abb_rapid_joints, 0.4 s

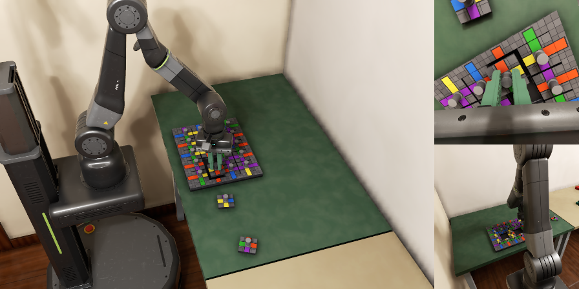R joints 7 28 112 -9 39 115, 415 -132 53, 2 -11 -99, -91 42 -6, 14. Torso joints 389. Base. Camera 143 -1078 1079, 20 70 -69, 96 -28 0
MoveAbsJ [7.0,27.5,111.5,-9.3,39.4,115.0], vmax, fine, tool0;
g_MoveTo 14.2;
Set_torso [388.6];
Set_base [0.0,0.0,0.0];

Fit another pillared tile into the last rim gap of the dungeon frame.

MoveAbsJ [7.3,29.2,112.2,-9.7,37.1,115.4], vmax, fine, tool0;
g_MoveTo 9.3;
Set_base [-0.1,0.0,0.0];
